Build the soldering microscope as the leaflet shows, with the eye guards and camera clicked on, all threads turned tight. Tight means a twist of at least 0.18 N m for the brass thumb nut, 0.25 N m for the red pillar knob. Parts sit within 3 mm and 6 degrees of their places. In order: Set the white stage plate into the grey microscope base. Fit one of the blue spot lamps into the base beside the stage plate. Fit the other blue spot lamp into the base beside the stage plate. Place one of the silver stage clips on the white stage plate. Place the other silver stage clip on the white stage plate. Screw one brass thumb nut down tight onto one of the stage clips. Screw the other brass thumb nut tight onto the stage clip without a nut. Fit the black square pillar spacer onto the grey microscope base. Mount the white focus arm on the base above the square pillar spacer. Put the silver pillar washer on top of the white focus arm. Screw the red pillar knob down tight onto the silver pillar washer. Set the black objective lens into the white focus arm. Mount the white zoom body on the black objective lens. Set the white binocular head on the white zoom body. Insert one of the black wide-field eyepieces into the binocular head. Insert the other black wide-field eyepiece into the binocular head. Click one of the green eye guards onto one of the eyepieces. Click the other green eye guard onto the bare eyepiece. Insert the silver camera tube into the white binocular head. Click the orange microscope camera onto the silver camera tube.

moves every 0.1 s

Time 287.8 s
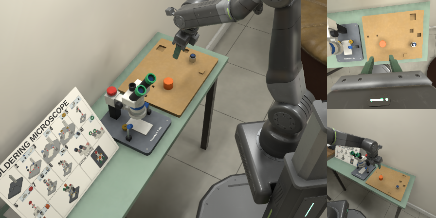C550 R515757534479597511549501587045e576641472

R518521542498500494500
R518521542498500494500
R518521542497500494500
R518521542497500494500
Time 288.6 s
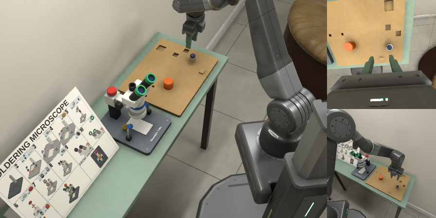C550 R529778571497600501549500587045e562658504

R512537526499500497500
R508539517499500498500
R505537509
R502528504501500499500
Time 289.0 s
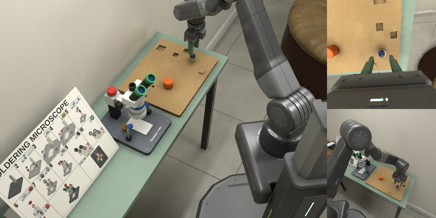C550 R532795578500600499549501587045e557669516

R501517501
R501506499
R501501499
R501499499
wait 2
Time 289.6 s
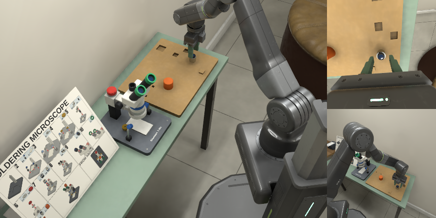C550 R532798578500600500549500587045e555672518

hold
hold
R501499498
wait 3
R500503500
